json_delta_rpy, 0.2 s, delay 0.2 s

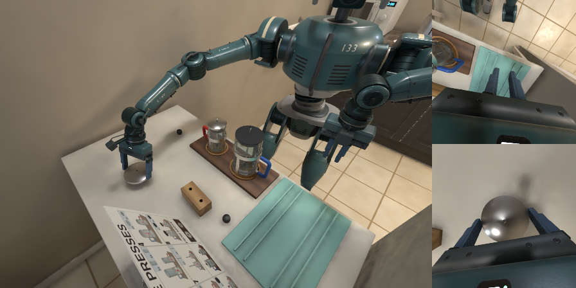R 654 -428 849, 33 6 -94, 17 -98 0, 100. L 349 141 1000, -1 0 -100, 4 100 0, 22. Base. Camera 873 79 1424, -60 -41 -68, -56 83 0

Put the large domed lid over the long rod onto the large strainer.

{"right": {"position": {"x": -31.7, "y": 30.3, "z": 36.9}, "rotation": {"roll": 0.3, "pitch": 0.2, "yaw": 10.3}, "grip": 0.85}}
